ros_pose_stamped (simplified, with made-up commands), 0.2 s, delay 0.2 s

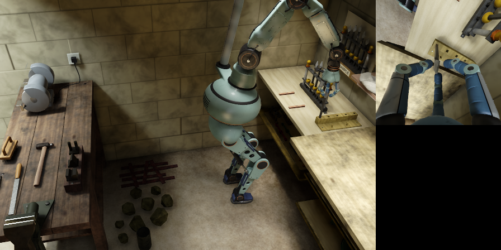R 369 -184 912, 5 0 -100, 100 -1 5, 27, tips 0 -22 146, 18 10 146, -18 11 146. Base. Camera -709 -1612 1963, 16 77 -62, 98 -20 0
pose: {position: {x: 0.3685, y: -0.1836, z: 0.9116}, orientation: {x: 0.712, y: 0.702, z: 0.017, w: 0.019}}
gripper: {position: 0.0267}
thumb: {thumb_x: 0.0000, thumb_y: -0.0217, thumb_z: 0.1464}
index: {index_x: 0.0185, index_y: 0.0102, index_z: 0.1464}
middle: {middle_x: -0.0184, middle_y: 0.0105, middle_z: 0.1463}
base: {forward: 0.0000, left: 0.0000, turn_left: 0.000}

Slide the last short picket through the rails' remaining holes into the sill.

pose: {position: {x: 0.3685, y: -0.1834, z: 0.9050}, orientation: {x: 0.715, y: 0.699, z: 0.017, w: 0.019}}
gripper: {position: 0.0271}
thumb: {thumb_x: 0.0000, thumb_y: -0.0216, thumb_z: 0.1465}
index: {index_x: 0.0189, index_y: 0.0109, index_z: 0.1461}
middle: {middle_x: -0.0192, middle_y: 0.0108, middle_z: 0.1458}
base: {forward: 0.0001, left: 0.0000, turn_left: 0.000}
